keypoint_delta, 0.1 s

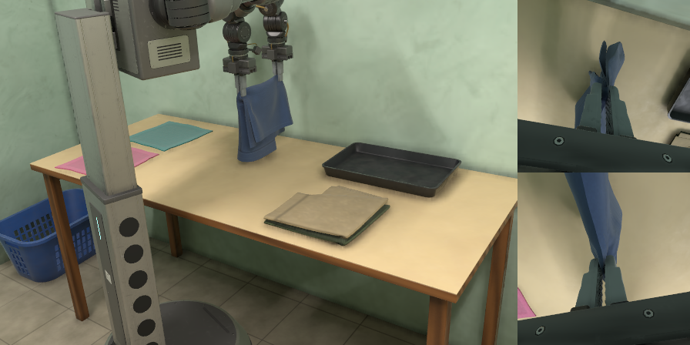R -91 513 1908, 0 100 0, 82 0 -58, 6. L 43 514 2099, 1 100 0, 82 0 -57, 7. Base. Camera 797, -2 39 92, 100 6 0

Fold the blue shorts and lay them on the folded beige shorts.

R499489500504500497497500502 L500489500496500503504500498 B500500500
